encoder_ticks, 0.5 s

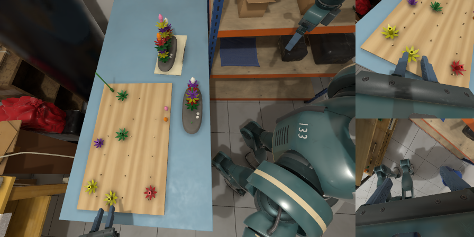R joints -8 121 35 125 -51 91 -133, 307 -282 200, 0 0 -100, 0 -100 0, 110. L joints 72 107 -84 72 -31 65 -81, 351 640 71, 66 -38 -64, -49 -87 1, 30. Torso joints 230. Base. Camera 234 335 681, 30 -17 -94, -68 -73 -9
1956,3422,2445,3465,1466,3083,533,110,2863,3265,1093,2865,1693,2792,1131,30,230,0,0,2048

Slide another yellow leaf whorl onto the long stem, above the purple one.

1956,3422,2445,3465,1466,3083,533,110,2865,3213,1096,2792,1695,2861,1076,30,230,0,0,2048
